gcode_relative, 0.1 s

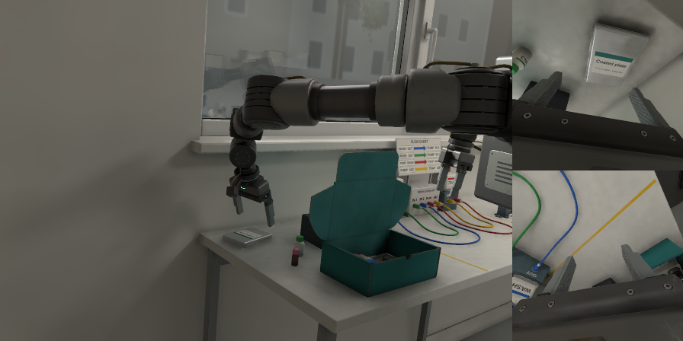R 541 -71 982, 2 15 -99, -99 15 0, 75. L 608 492 881, 25 -28 -93, 82 58 5, 110. Base. Camera -616 798 1248, 95 -23 -18, -22 -97 7

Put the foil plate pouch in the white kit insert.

T1 G91 G1 X0.2 Y2.0 Z-0.3
T2 G91 G1 X-0.8 Y2.5 Z-0.6
M100 (base) 0.2 0.0 -0.1
